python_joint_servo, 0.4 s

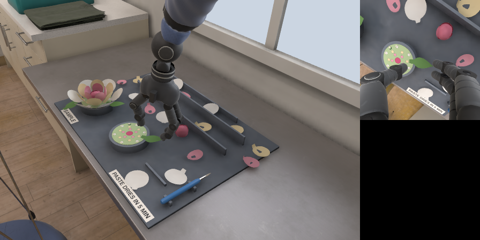R joints 60 81 -101 120 -51 -14 -159, 426 -478 92, -1 17 -99, 15 -97 -17, 60, tips 0 -42 177, 15 40 178, -15 40 178. Torso joints 922. Base. Camera -132 -900 634, 69 41 -60, 53 -85 3
arm.servo_j([1.051, 1.418, -1.761, 2.086, -0.889, -0.250, -2.768])
arm.gripper.move(0.060)
arm.move_thumb(0.000, -0.042, 0.177)
arm.move_index(0.015, 0.040, 0.178)
arm.move_middle(-0.015, 0.040, 0.178)
torso.move(0.922)
base.move(0.000, 0.000, 0.000)

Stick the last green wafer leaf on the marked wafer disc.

arm.servo_j([1.006, 1.441, -1.732, 2.240, -0.793, -0.404, -2.239])
arm.gripper.move(0.048)
arm.move_thumb(0.000, -0.037, 0.177)
arm.move_index(0.015, 0.034, 0.178)
arm.move_middle(-0.015, 0.034, 0.178)
base.move(0.000, 0.000, 0.001)
